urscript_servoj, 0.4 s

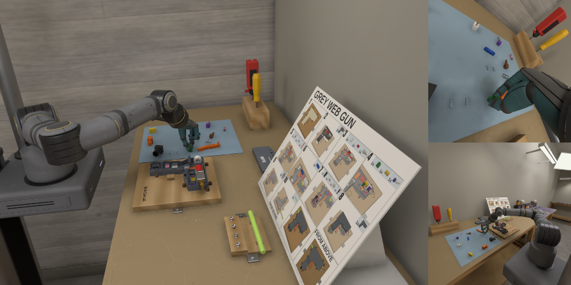R joints 66 85 93 118 92 -53 -172, 477 89 20, 0 0 -100, 69 72 0, 0, tips 13 29 105, 14 46 106, 6 37 59. Torso joints 527. Base. Camera 477 -1007 535, 6 91 -42, 99 -10 -6
servoj([1.1522, 1.4763, 1.6280, 2.0671, 1.5978, -0.9302, -3.0014])
rq_move(255)
set_thumb([0.013, 0.029, 0.105])
set_index([0.014, 0.046, 0.106])
set_middle([0.006, 0.037, 0.059])
set_torso([0.527])
set_base([0.000, 0.000, 0.0000])

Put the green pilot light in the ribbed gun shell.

servoj([1.1791, 1.5012, 1.8280, 2.0156, 1.6744, -1.1620, -2.9680])
set_thumb([0.014, 0.035, 0.103])
set_index([0.015, 0.040, 0.104])
set_middle([0.006, 0.037, 0.057])
